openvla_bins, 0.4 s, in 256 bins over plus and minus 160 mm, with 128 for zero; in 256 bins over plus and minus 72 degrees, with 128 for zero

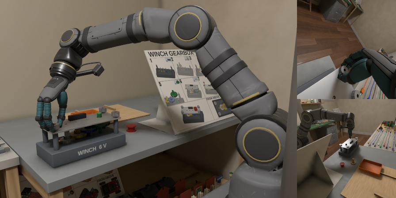R -223 62 639, 0 98 21, -43 19 -88, 16, tips 13 25 104, 20 54 106, 5 53 106. Base. Camera 290, -1 -98 -20

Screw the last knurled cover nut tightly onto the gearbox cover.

128 128 128 128 146 132 0 128 129 128 128 127 127 128 126 127 128 128 128
